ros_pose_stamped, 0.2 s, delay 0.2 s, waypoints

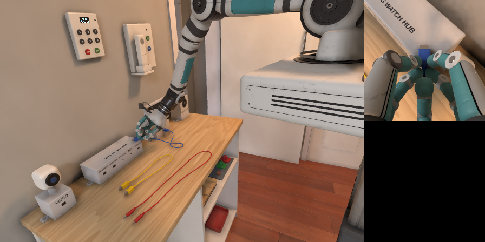R 719 116 80, 32 65 -68, 28 -76 -59, 17, tips 0 -20 147, 20 -7 147, 6 6 145, 13 -17 94, -8 -4 145. Base. Camera -38 570 512, 67 -63 -39, -71 -70 -9
pose: {position: {x: 0.7194, y: 0.1161, z: 0.0802}, orientation: {x: -0.914, y: -0.078, z: -0.205, w: 0.340}}
gripper: {position: 0.0173}
thumb: {thumb_x: 0.0000, thumb_y: -0.0199, thumb_z: 0.1465}
index: {index_x: 0.0197, index_y: -0.0067, index_z: 0.1467}
middle: {middle_x: 0.0059, middle_y: 0.0064, middle_z: 0.1445}
ring: {ring_x: 0.0125, ring_y: -0.0172, ring_z: 0.0935}
little: {little_x: -0.0082, little_y: -0.0039, little_z: 0.1446}
base: {forward: 0.0000, left: 0.0000, turn_left: 0.000}

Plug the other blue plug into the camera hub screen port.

pose: {position: {x: 0.7197, y: 0.1156, z: 0.0803}, orientation: {x: -0.914, y: -0.078, z: -0.206, w: 0.340}}
gripper: {position: 0.0178}
thumb: {thumb_x: 0.0000, thumb_y: -0.0178, thumb_z: 0.1452}
index: {index_x: 0.0180, index_y: -0.0046, index_z: 0.1464}
middle: {middle_x: -0.0057, middle_y: -0.0071, middle_z: 0.1325}
ring: {ring_x: 0.0126, ring_y: -0.0173, ring_z: 0.0933}
little: {little_x: 0.0071, little_y: 0.0029, little_z: 0.1346}
base: {forward: -0.0004, left: 0.0006, turn_left: 0.000}
